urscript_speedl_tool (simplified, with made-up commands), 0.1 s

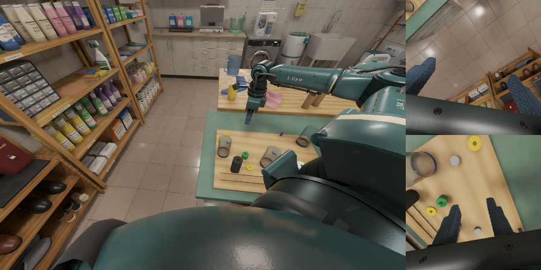R 206 397 491, 0 100 0, 35 1 94, 40. L -242 -7 222, 0 100 0, -82 0 -57, 110. Base. Head -34 46. Camera 562, 0 72 70, 100 0 0

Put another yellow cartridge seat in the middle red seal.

right: speedl(in_tool([0.099, 0.027, 0.099, 0.02, -0.01, 0.43]), a=5)
right: rq_move(148)
left: speedl(in_tool([0.000, 0.000, 0.000, 0.00, 0.00, 0.00]), a=5)
left: rq_move(0)
set_base([0.000, 0.000, 0.00])
set_head([0.00, 0.00])
